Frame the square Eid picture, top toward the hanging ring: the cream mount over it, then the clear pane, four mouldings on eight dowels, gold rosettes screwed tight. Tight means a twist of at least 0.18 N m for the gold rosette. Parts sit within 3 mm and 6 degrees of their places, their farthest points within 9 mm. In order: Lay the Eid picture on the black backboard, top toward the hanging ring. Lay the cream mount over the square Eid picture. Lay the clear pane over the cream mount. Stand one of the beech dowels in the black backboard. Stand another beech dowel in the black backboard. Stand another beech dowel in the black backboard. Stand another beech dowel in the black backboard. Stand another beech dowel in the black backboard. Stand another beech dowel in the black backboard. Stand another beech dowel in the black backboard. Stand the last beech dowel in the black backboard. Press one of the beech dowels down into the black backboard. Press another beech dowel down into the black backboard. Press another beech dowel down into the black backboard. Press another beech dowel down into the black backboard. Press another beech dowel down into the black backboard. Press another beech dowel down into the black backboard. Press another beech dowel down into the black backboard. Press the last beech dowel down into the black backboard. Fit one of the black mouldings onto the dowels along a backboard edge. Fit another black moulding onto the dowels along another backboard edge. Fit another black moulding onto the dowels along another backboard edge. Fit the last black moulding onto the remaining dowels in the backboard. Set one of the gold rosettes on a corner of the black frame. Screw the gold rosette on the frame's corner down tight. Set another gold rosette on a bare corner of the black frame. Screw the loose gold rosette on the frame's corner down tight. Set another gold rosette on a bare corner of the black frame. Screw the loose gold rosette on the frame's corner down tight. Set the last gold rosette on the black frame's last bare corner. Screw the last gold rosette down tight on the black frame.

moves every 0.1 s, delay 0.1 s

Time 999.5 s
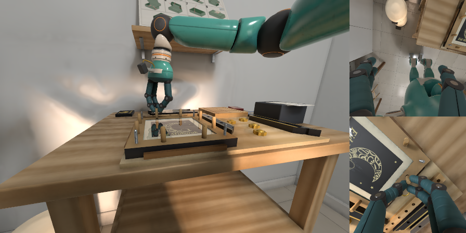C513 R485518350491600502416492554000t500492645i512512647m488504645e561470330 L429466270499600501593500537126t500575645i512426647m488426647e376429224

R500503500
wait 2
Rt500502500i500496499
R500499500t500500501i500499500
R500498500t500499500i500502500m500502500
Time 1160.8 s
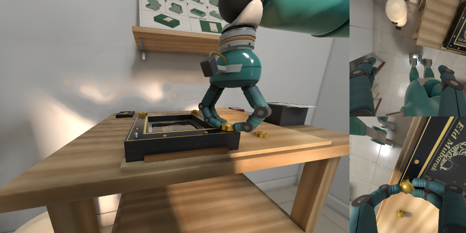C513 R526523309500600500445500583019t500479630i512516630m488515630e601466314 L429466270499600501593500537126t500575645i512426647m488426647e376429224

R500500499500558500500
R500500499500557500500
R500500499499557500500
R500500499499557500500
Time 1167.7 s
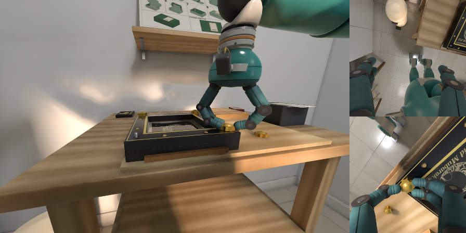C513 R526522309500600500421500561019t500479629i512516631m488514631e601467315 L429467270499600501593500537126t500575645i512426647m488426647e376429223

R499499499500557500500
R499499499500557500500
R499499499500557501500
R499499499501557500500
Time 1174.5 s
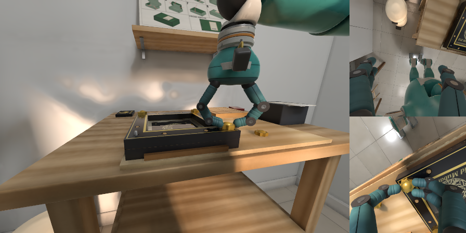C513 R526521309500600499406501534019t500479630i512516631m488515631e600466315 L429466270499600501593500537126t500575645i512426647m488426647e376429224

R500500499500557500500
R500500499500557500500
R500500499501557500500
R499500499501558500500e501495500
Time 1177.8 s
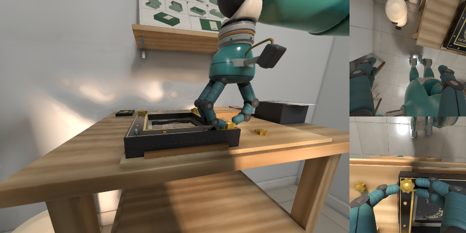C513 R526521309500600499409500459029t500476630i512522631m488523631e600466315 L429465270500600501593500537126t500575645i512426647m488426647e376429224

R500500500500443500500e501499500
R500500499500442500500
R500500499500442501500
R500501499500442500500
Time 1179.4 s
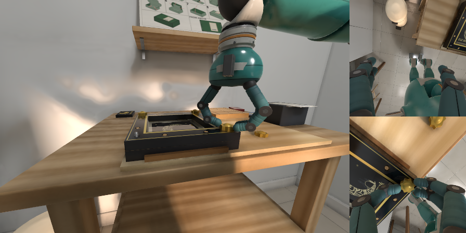C513 R526522308500600499581499441023t500479630i512519631m488519631e600469315 L429466270499600501593500537126t500575645i512426647m488426647e376429224

R500500500500506500500i500497500m500495500
R500500500500509500500i500500499m500495500
R500500500500525500500m500495500
R499500500500543500500t500505498i500496498m500497498
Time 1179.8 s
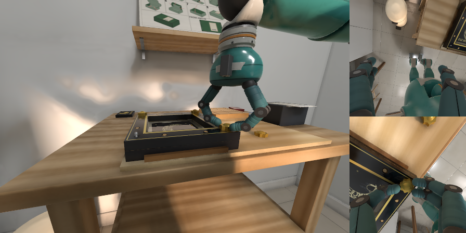C513 R526522308500600499571499430022t500477630i512517631m488515631e600469315 L429466270499600501593500537126t500575645i512426647m488426647e376429224

R499500500500552500500t500512494i500490495m500492495
R499500501500554500500t500519490i500485492m500487491
R500500501500554500500t500516492i500487494m500488493
R500500501500553500500t500515492
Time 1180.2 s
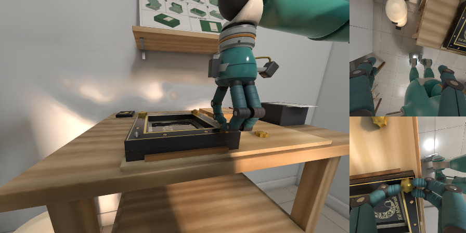C513 R526522308500600499502499400019t500479629i512516630m488514631e600469315 L429466270499600501593500537126t500575645i512426647m488426647e376429224

R500500501500553500500t500514492i500487494m500488493e499496500
R500500500500554500500t500516491i500486493m500487492
R500500500500554500500t500515492i500487493m500488493
R501500500500553500500t500517490i500485492m500486491
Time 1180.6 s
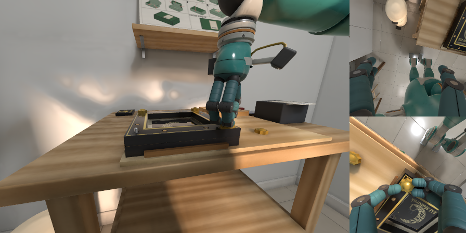C513 R526520309500600500429500429019t500479630i512516631m488514631e600466315 L429464271500600501593500537126t500575645i512426647m488426647e376429224

R501500500500553500500t500516491m500487492
R501500500500554500500t500515492i500487493m500488493
R501500499500554500500t500516490i500485492m500486491e500496499
R500500499500554500500t500518489i500484491m500485491
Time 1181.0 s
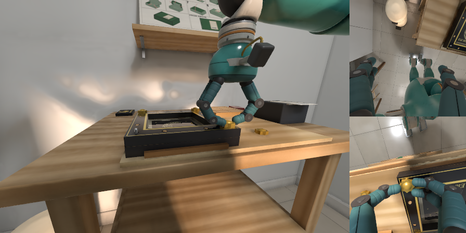C513 R526520309500600500400500502019t500479630i512516631m488514631e600466315 L429465271500600501593500537126t500575645i512426647m488426647e376429224

R500500499500553500500t500519488i500483490m500484490
R500500499500553500500
R500500499500554500500
R500500499500550500500e502494499
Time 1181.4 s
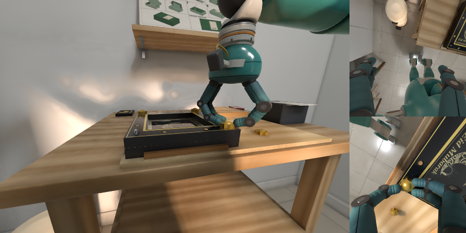C513 R526521309500600500432501573019t500479630i512516631m488514631e600465315 L429465270499600501593500537126t500575645i512426647m488426647e376429224

R500500499500531501500
R499500499500511500500
R499500499500502500500
hold
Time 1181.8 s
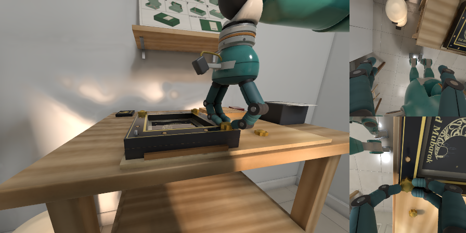C513 R527521309500600499464501593019t500479630i512516631m488514631e601464314 L429466270499600501593500537126t500575645i512426647m488426647e376429224

R499500499500502500500
R499500499500513500500
R499500499500525500500
R499500499500530500500
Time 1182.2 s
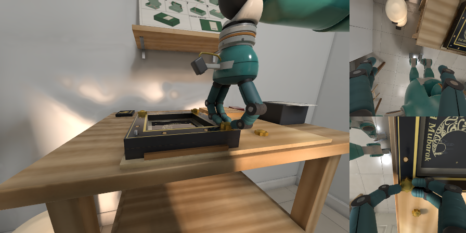C513 R527521309500600499477501597019t500479630i512516631m488514631e601464314 L429466270499600501593500537126t500575645i512426647m488426647e376429224

R499500499500529500500
R499500499500519500500
hold
hold
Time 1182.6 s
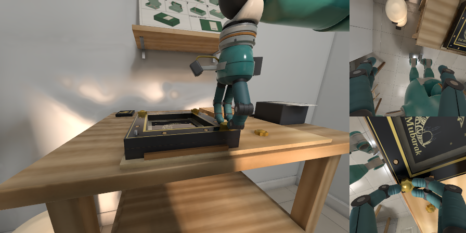C513 R527521309500600499509501600019t500479630i512516631m488514631e601464314 L429466270499600501593500537126t500575645i512426647m488426647e376429224

Rt500515492i500487493m500488493
R499499500t500505498i500495498m500496498
R499497500t500499500i500501500m500501500
R499495500t500498500i500502500m500502500
R500489500500499500500t500496500i500504500m500504500
R502485501500494500500t500495500i500505500m500505500
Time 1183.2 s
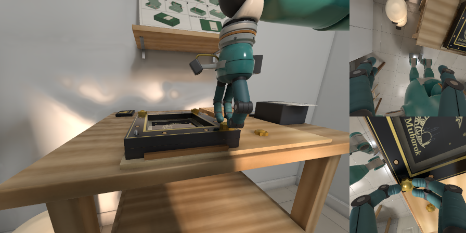C513 R526520309500600499510501600020t500479630i512516631m488515632e601463314 L429466270499600501593500537126t500575645i512426647m488426647e376429224

R508488504500481500500t500493500i500509500m500510500
R514495507500468500500t500496500m500508499
R518499509500458500500t500498500
R520500510500452500500
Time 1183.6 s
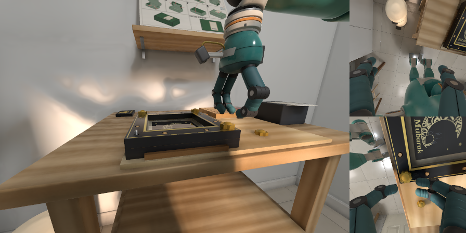C513 R530515311500600499483501598035t500472630i512524631m488524631e604460311 L429466270500600501593500537126t500575645i512426647m488426647e376429224

R521500510500450500500t500501500
R521500510500450500500
R521500510500450500500
R521500510500449500500
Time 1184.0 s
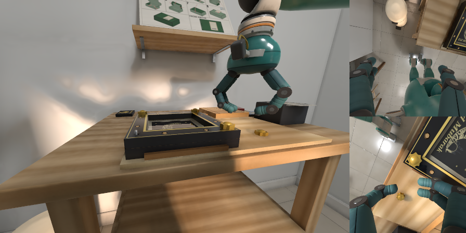C513 R539515315500600499421501562036t500473630i512526631m488526631e612456303 L429466270500600501593500537126t500575645i512426647m488426647e376429224

R521500510500449500500
R521500511500450500500
R521500511500450500500
R520501510500452500500
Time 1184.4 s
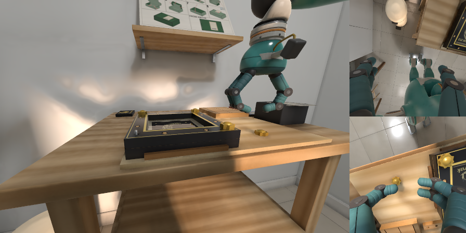C513 R548515320500600499400500491036t500473630i512526631m488526631e618450294 L429466270500600501593500537126t500575645i512426647m488426647e376429224

R517507508500460500500
R513514506500470500500
R507518503500483500500
R502517501
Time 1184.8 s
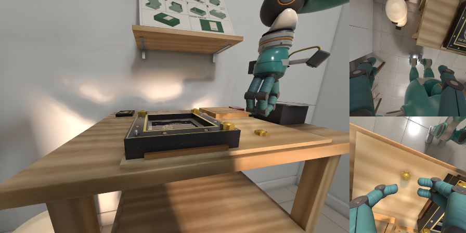C513 R556519323500600499423500437036t500473630i512526631m488526631e620446288 L429466270500600501593500537126t500575645i512426647m488426647e376429224

R500511500
hold
hold
hold
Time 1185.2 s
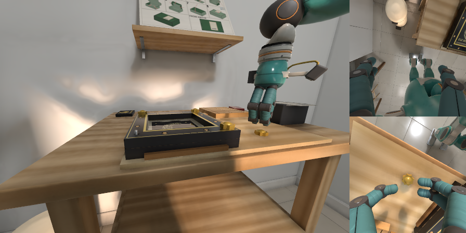C513 R556523324500600499426500433036t500473630i512526631m488526631e620447289 L429466270499600501593500537126t500575645i512426647m488426647e376429224

hold
R499509500
R499517500501499500500
R500519500
R500516499
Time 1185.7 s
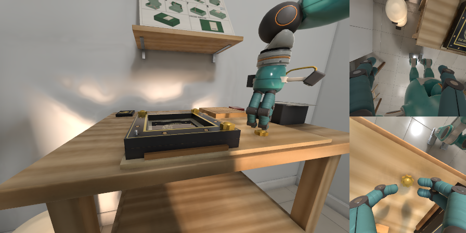C513 R556527324500600500426500432036t500473630i512526631m488526631e619448290 L429466270499600501593500537126t500575645i512426647m488426647e376429224

R500510499
hold
hold
Rt500504500i500496500m500496500
Rt500505500i500495500m500495500
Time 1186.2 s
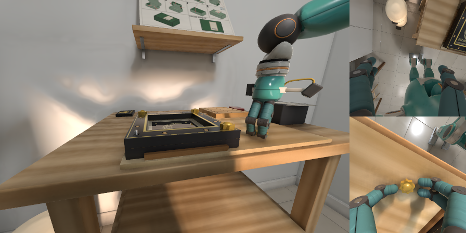C513 R556532323500600500427500432036t500473630i512526631m488526631e619450291 L429466270499600501593500537126t500575645i512426647m488426647e376429224

Ri500495500m500495500
Rt500503500i500495500m500495500
Rt500502500i500495500m500495500
Rt500502500i500495500m500495500
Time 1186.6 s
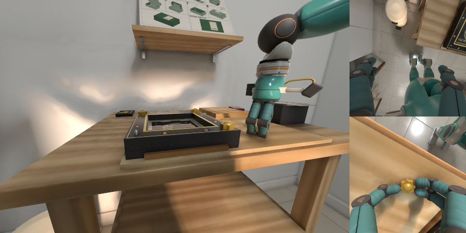C513 R556532323500600500427500432026t500478630i512521631m488520631e619450291 L429466270499600501593500537126t500575645i512426647m488426647e376429224

Rt500503500i500495500m500495500
Rt500499500i500499500m500499500
Rt500502498i500498499m500498499
Rt500506496i500496497m500496497
R500499500t500508496i500495497m500495497
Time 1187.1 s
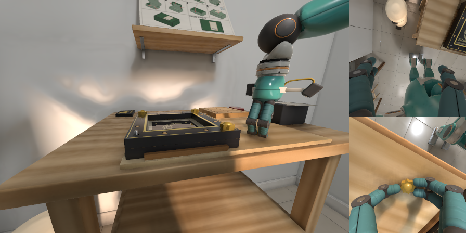C513 R556531323500600500427500432022t500478630i512517631m488517631e619450291 L429466270499600501593500537126t500575645i512426647m488426647e376429224

R500492500
R500483500t500507497i500493497m500494497
R499472500
R496466498499496500500
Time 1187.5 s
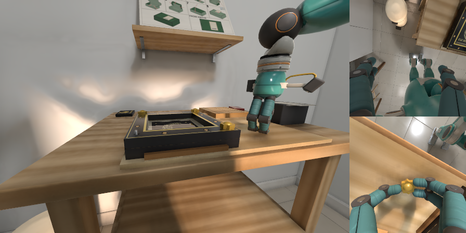C513 R556528323500600500427500432020t500480628i512517630m488516630e619448290 L429466270499600501593500537126t500575645i512426647m488426647e376429224

R482470494499482500500
R466481489500468500500
R456491486500458500500e481527540
R452497485500454500500e471529546
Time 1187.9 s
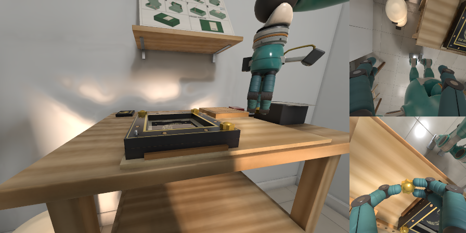C513 R548516321500600500446500416020t500480628i512517630m488516630e617451294 L429466270499600501593500537126t500575645i512426647m488426647e376429224

R450499484500453500500e461530548
R450501483499453500500e453529546
R450501484499453501500
R451500484500453501500
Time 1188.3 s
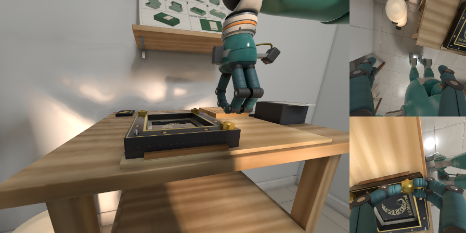C513 R527515314500600500514500401020t500480628i512517630m488516630e601463314 L429465270499600501593500537126t500575645i512426647m488426647e376429224

R451500483500453501500
R450500483500453500500e440510523
R450500484500453500500e440497516
R452500484500454501500e443497510
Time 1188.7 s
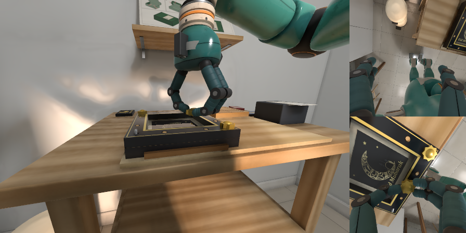C513 R505515306500600499576499435020t500480628i512517630m488516630e575471327 L429465270499600501593500537126t500575645i512426647m488426647e376429224

R457501485500458501500e450503506
R463500487500464501500e456503502
R473499491500474501500e470495500
R482500494500483501500e482489499
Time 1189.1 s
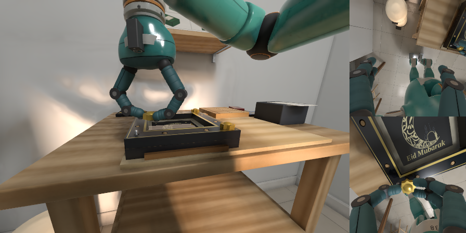C513 R486515300500600499600500492020t500480628i512517630m488516630e553471330 L429466270499600501593500537126t500575645i512426647m488426647e376429224

R491500497500491501500e492490499
hold
hold
hold
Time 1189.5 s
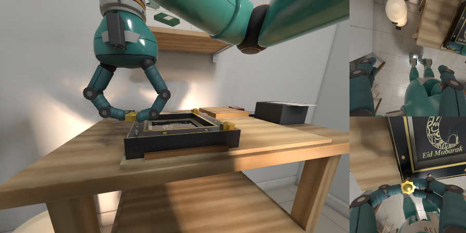C513 R481515298500600499600500509020t500480628i512517630m488516630e548467330 L429465270499600501593500537126t500575645i512426647m488426647e376429224

Rt500507498m500493497
hold
hold
R501505501
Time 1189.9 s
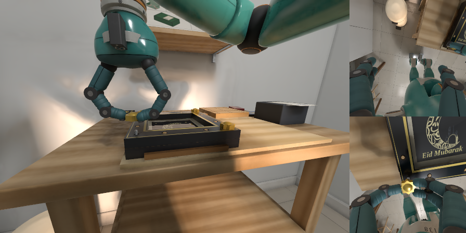C513 R481515298500600499600500509020t500480629i512517631m488516630e548467330 L429465270499600501593500537126t500575645i512426647m488426647e376429224

R501510502
R501512503
R501511502
R500509501
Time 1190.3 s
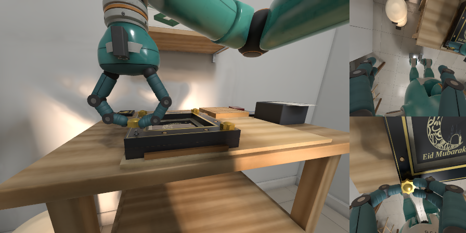C513 R481519299500600499600501509020t500480629i512517631m488516630e549470330 L429465270499600501593500537126t500575645i512426647m488426647e376429224

R500507500
R500504500500500499500
R500501500
hold
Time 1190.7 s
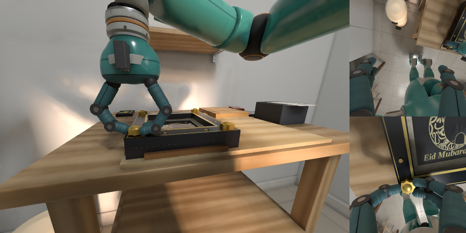C513 R481521299500600499600500509019t500480630i512516630m488516630e549471330 L429465270499600501593500537126t500575645i512426647m488426647e376429224

hold
R500501500500524500500t500508496i500492496m500493497
R500501500500548500500
R500501500500556500500t500509496
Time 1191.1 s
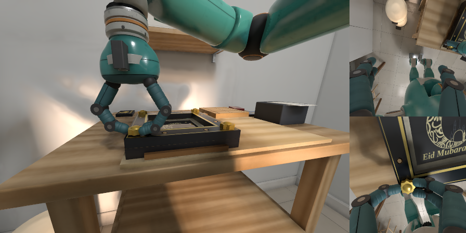C513 R481522299500600499600500495020t500479630i512516630m488516630e549471330 L429465270499600501593500537126t500575645i512426647m488426647e376429224

R500501501500557500500
R500501501500558500500
R500501501500558500500e501496500
R501501501500558500500
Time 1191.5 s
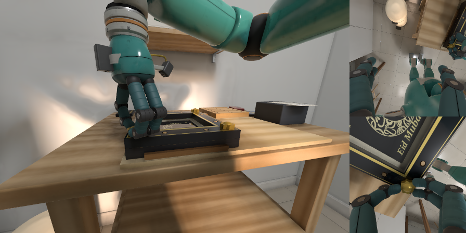C513 R481522299500600499563499422020t500479630i512516630m488516630e549471330 L429465270499600501593500537126t500575645i512426647m488426647e376429224

R501501500500558500500
R501501500500558500500
R501501500500557499500
R501501500500557499500
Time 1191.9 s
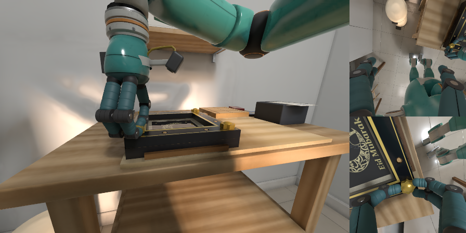C513 R481521299499600499481499402020t500479630i512516630m488516630e549470330 L429465270500600501593500537126t500575645i512426647m488426647e376429224

R501501500500557500500e499496499
R501501500501557500500
R501501500500557499500
R501501500500557499500
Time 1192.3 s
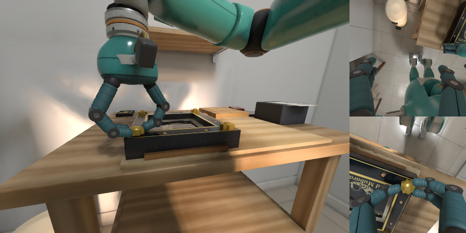C513 R481522300499600500414500449020t500479630i512516630m488516630e549469330 L429466270499600501593500537126t500575645i512426647m488426647e376429224

R501501499500557500500
R501501499500557500500e501496500
R501501499500557499500
R501501499500557499500
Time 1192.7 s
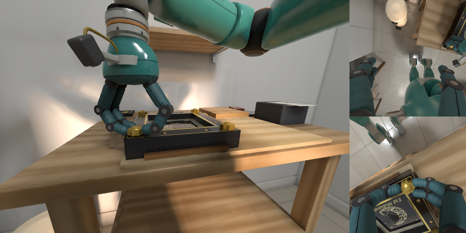C513 R481522300500600500405500532020t500479630i512516630m488516630e549468330 L429466270499600501593500537126t500575645i512426647m488426647e376429224

R501501499500557500500
R500501499500557500500
R500501499499557500500e501495500
R500501499499557500500
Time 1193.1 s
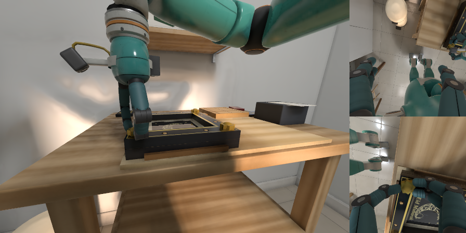C513 R481522300500600500462500593020t500479630i512517630m488516630e549468330 L429466270499600501593500537126t500575645i512426647m488426647e376429224

R500501499500557500500
R500501499500557500500
R500501500500553500500
R500501500500533500500
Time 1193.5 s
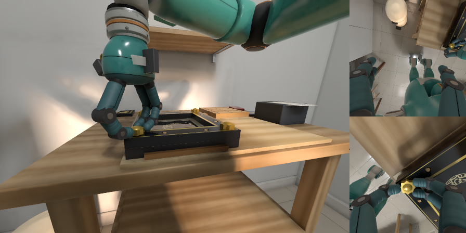C513 R482522300500600500545500589020t500479630i512517630m488516630e550466330 L429465270500600501593500537126t500575645i512426647m488426647e376429224

R500500500500512500500
R500500500499502500500
hold
hold
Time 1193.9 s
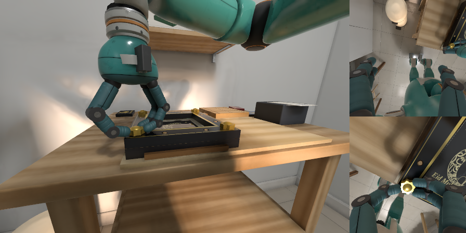C513 R482522299500600499569500572020t500479630i512517630m488516630e550466330 L429465270499600501593500537126t500575645i512426647m488426647e376429224

R500500500500498500500t500507497i500494497m500495498
R500500500500492500500t500502499i500498499m500498499
R500499501500472500500t500499500i500501500m500501500
R500499501500453501500t500498500i500502500m500502500
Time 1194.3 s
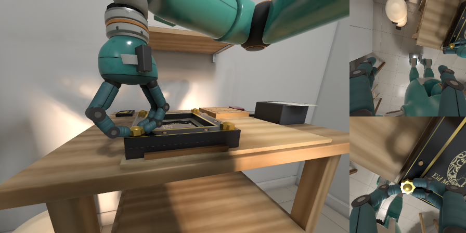C513 R482522299501600499565500576020t500479630i512517630m488516630e549466330 L429465270499600501593500537126t500575645i512426647m488426647e376429224

R500499501500444501500t500497500i500503500m500504500e501501500
R500500501500442500500t500496500i500503500m500504500
R500500500500442500500
R499500500500442500500t500499500i500503500m500503500
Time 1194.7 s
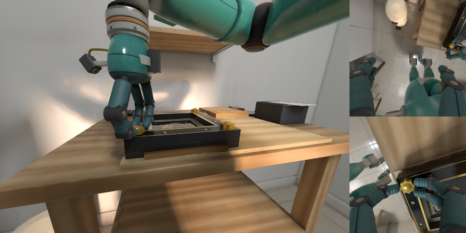C513 R482521300500600500493500600026t500476630i512520631m488519630e550466330 L429465270499600501593500537126t500575645i512426647m488426647e376429224

R499500500500442500500t500501500e499500500
R499500500500442500500m500502500
R500500500500442500500
R500500500500442500500t500501500
